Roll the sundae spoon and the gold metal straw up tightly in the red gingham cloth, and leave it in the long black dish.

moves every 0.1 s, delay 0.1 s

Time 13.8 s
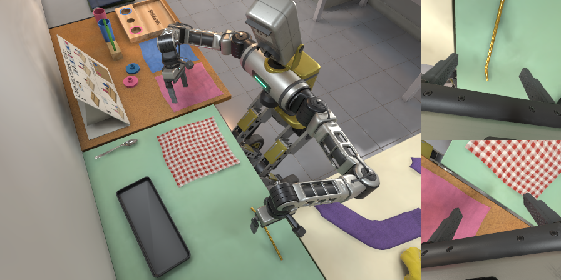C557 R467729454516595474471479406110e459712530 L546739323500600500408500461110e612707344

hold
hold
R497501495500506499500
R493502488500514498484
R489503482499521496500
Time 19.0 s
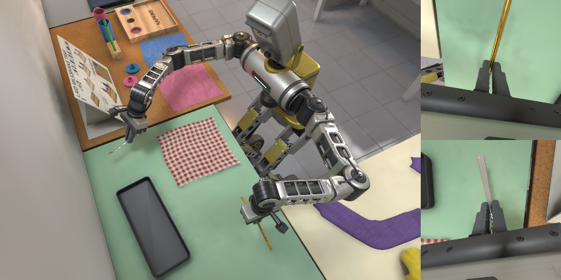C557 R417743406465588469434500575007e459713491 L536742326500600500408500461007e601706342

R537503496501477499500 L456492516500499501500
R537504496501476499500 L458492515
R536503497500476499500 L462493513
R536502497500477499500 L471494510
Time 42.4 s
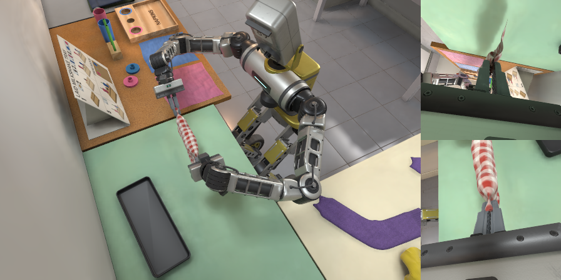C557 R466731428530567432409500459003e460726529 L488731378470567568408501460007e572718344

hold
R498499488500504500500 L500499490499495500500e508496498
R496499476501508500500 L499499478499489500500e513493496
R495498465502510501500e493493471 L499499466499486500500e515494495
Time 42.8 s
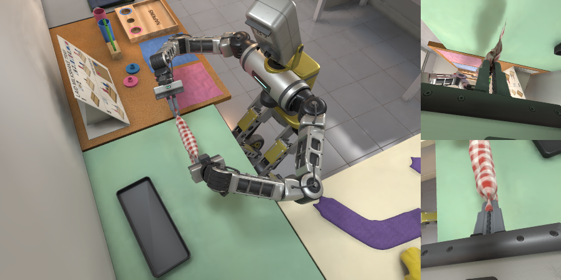C557 R465731425528567431407500463003e460726528 L487731376467567566411500455007e573717343

R494498458502512501500 L498498459498484499500e512495497
R494498455501513501500 L498499456498482498500
R493502454502514500500 L499502456498480498500
R492503454502515500500 L499503456498479499500
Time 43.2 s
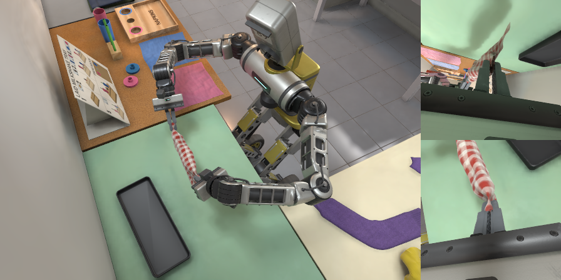C557 R463731407515570430402500479003e457723513 L487731358453570554425501434007e579715342

R493506455502516501500 L499505456498479499500
R493509455502516501500 L498509457498479498500
R493511455502515501500 L498511458499480498500
R493512456501514501500 L499513458499481499500
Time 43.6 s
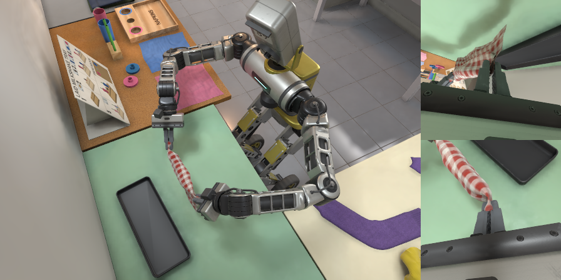C557 R460734387499572431400500502003e458719495 L486734339440572535449500414007e584715341

R493514458500513502500 L498515459498482501500
R490517462498511505500 L494517463496484504500
R485519468496509509500 L490518468494488507500
R479518476495503513500 L483517476490495510500
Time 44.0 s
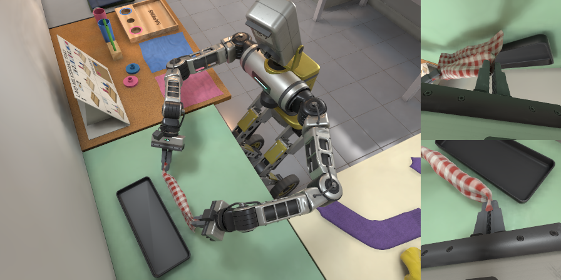C557 R456740370483571432402495519003e464718478 L485740322431571517472496404007e587716341

R475514482496496518500 L478513482486503512500
R474511486498489524500 L476509486479511513500
R477509487501485529500 L477507487474515513500
R479507488504483531500 L479506488470517511500
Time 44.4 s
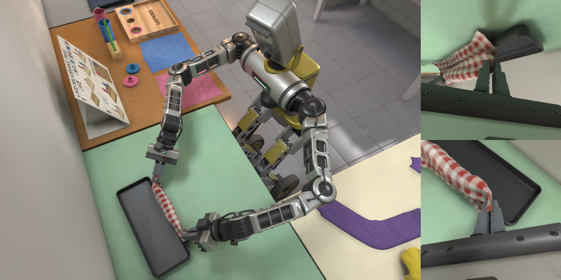C557 R446746362470561426406467511003e466721474 L475746314420560507467467412007e584721342

R482505489507481532500 L481505489469519508500
R483504490509481530500 L483504491469519505500
R485504491511481527500 L485504492470519503500
R485503491512481526500 L485504491470519502490
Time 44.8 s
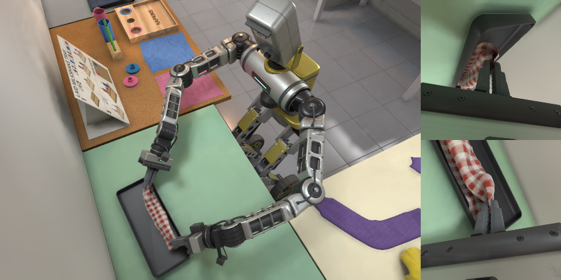C557 R439748357465554423431430482003e468719471 L467748310416554504453430447006e577725343

R486504491512481527500 L485504491470518501500
R488507493512482527500 L488506493471518501500
R492509496512482527500 L493509496471518502500
R499510499512482526500 L499510500471518502500
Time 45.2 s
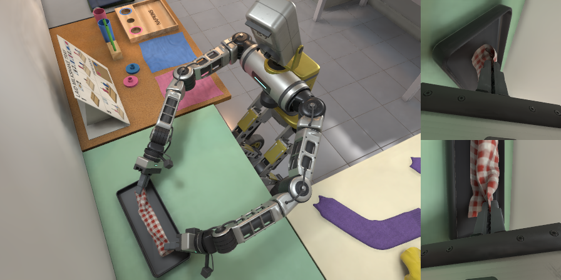C557 R434750353465554423466416457003e471717465 L462750307416554504446417490003e567726346

R505510503512482526500 L505510503471518501500
R510507506512482526500 L509507506472518501500
R511504506512484523500 L510503506474516501500
R507502504507490514500 L507501504484510501500
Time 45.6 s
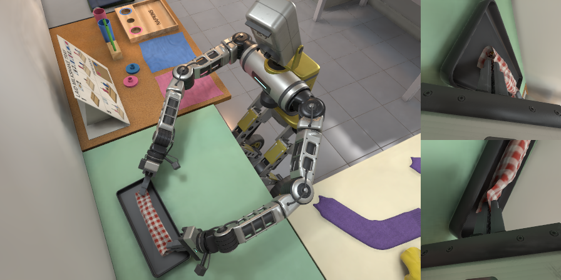C557 R436754355465553423519423439003e470717467 L464754308416554503453424544003e570729346

R502500502503496505500
L500501500499501500500
R500500500 L500500500
hold
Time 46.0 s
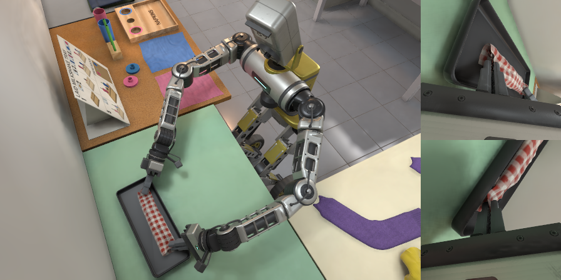C557 R437754355465554423529428437003e470715468 L465754309416554503457428555003e573730345

hold
hold
R500499500500500500511 L501499499500500500511
R499498502 L501498498
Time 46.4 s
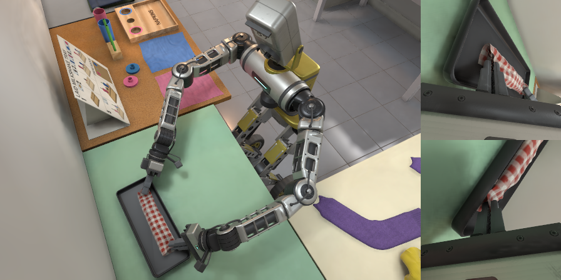C557 R437754355465554423529428437003e470715468 L465754309416554503457428555003e573730345

R495496507 L504497493
R492495513 L508496488
R491491518 L512492484
R494486521500500500505 L515485484500500500506
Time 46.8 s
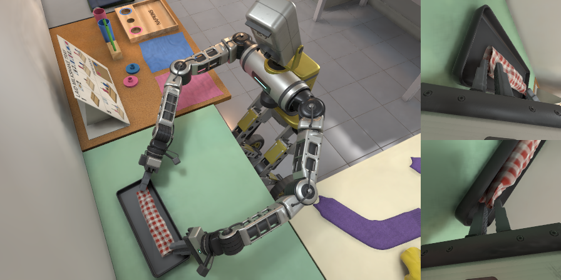C557 R435753358465554423529428437014e468714471 L467753306416554503457428555014e573729345

R500475522 L519474489
R506466521500500500503e490476525 L522466495500500500503
R509462520 L522463499
R509466518 L520465500
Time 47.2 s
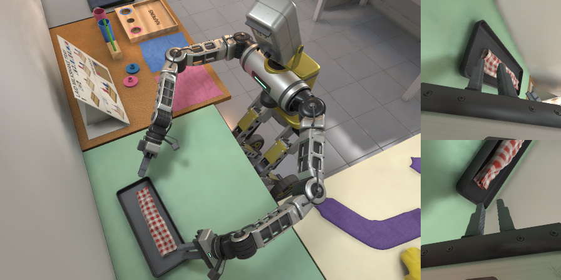C557 R435740368465553423529428437022e462707481 L476740301416553503457428555023e578725343

R507475513 L515474500
R504482509 L510482499
R502491504 L505491499
R501498501500500500503
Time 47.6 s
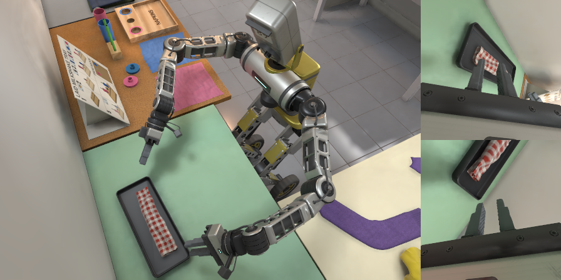C557 R437730374465554423529428437022e461700488 L482730301416554503457428555023e583720342

hold
hold
hold
hold
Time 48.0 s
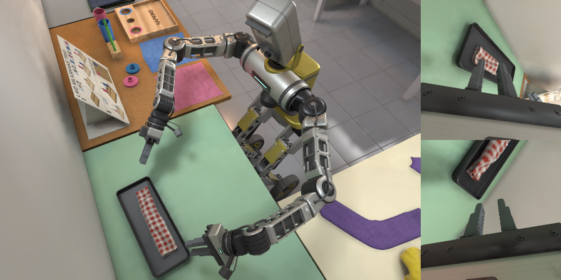C557 R438730374465554423529428437025e461700488 L482730301416554503457428555023e584720342

hold
hold
hold
hold
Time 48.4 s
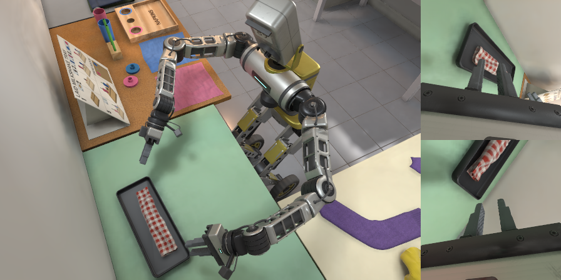C557 R438730374465554423529428437025e461700488 L482730301416554503457428555023e584720342

hold
hold
hold
hold
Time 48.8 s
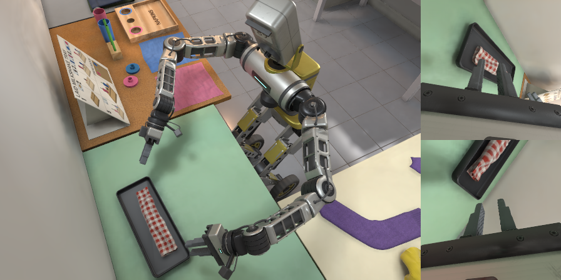C557 R438730374465554423529428437025e461700488 L482730301416554503457428555023e584720342

done
